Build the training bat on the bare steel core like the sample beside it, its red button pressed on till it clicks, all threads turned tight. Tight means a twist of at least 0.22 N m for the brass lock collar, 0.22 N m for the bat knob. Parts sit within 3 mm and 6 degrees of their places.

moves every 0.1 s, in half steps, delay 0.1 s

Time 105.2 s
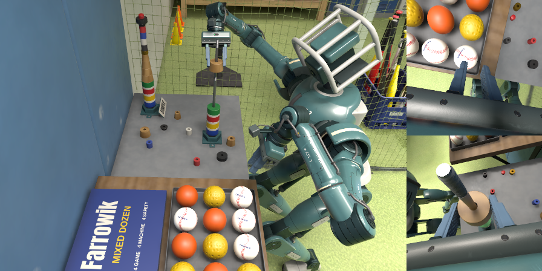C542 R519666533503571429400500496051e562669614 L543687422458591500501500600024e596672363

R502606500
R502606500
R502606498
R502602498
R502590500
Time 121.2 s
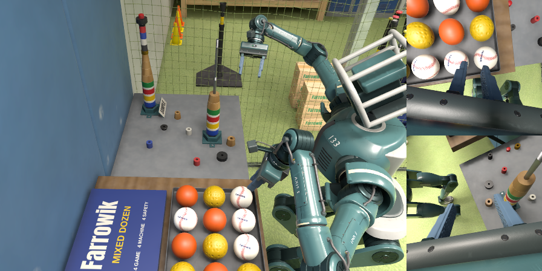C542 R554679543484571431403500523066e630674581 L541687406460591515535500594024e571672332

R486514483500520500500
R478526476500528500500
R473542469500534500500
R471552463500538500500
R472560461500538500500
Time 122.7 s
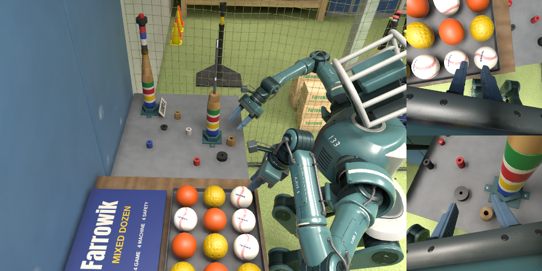C542 R540729522436571471460500591059e636683583 L541687406460591515535500594024e571672332

R509564509500534500500
R503548508500526502500
R499534508500516500500
R498518504500508500500
hold
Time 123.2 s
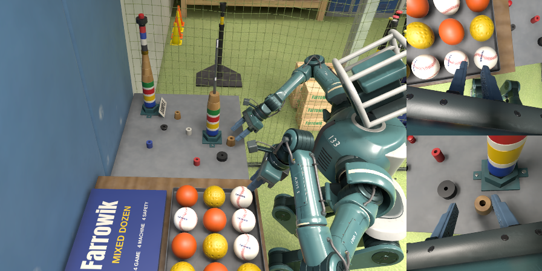C542 R542742523431571486481501598059e633688582 L541687406460591515535500594024e571672332

hold
hold
hold
R493508505
R485520509
R481540510
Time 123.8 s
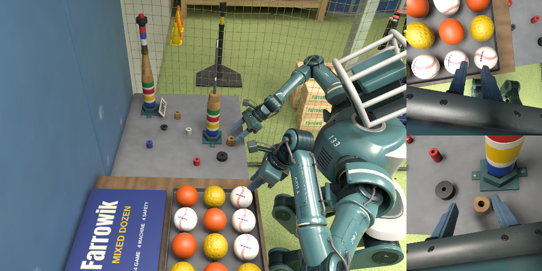C542 R541744524430571487482500598059e632688582 L541687406460591515535500594024e571672332

R481550510
R487546507
R496534504
R500518500
hold
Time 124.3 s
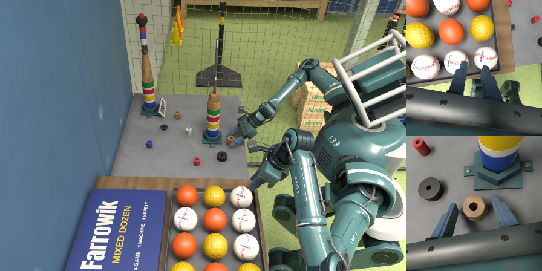C542 R537753526431571487482500598059e629692581 L541687406460591515535500594024e571672332

hold
R500500500502500500467
hold
R500500500
hold
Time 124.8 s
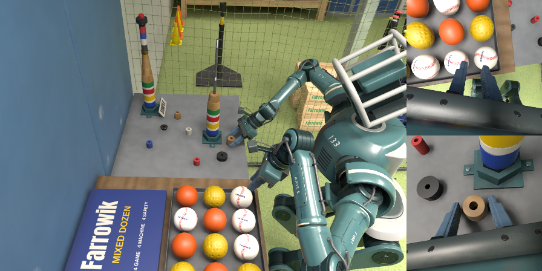C542 R537754525430571487482499598044e628693581 L541687406460591515535500594024e571672332

hold
hold
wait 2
R500484500e502488502
R500464500e504480502
R500436502e514474505
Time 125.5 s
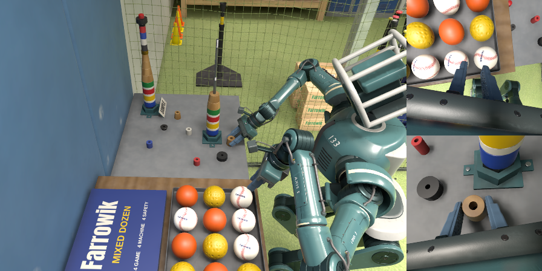C542 R537753526430571487482500598038e628692581 L541687406460591515535500594024e571672332

R502414504e518472504
R503396506498498500500e526466506
R503390510498496500500e526468502
R503386514500496500500e524470502 Le502498500
R502386516500496500500e520470500
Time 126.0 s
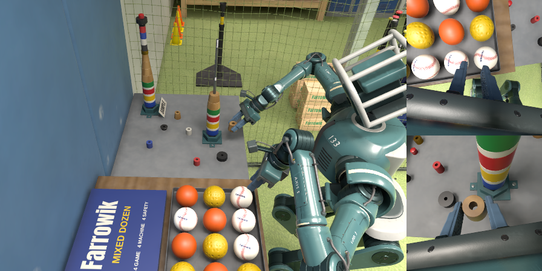C542 R538731527431571486481500598038e634684583 L541687406460591515535500594024e571672332

R502388516500496500500
R502386518500494500500
R502388520500492500500
R500388522500492500500
R500388520498494500500
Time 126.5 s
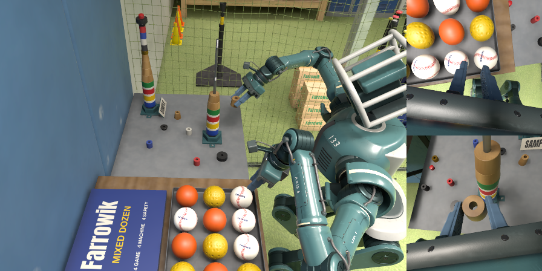C542 R539704531431571484477500597038e638678583 L541687406460591515535500594024e571672331

R498388520500494500500
R494386522500492500500
R492388521500492500500e469458489
R488390519e465450485
R484388517500498500500
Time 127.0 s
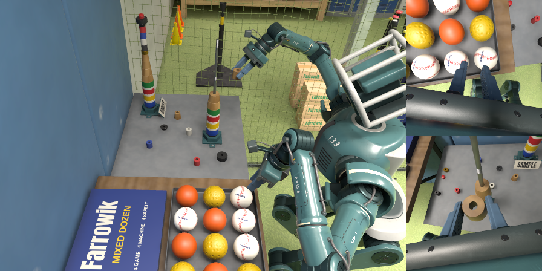C542 R538671537433571478469500595038e632670581 L541687406460591515535500594024e571671331

R478388516500498500500
R473390513
R465392511500502500500
R455396506500506500500
R446408501502510502500
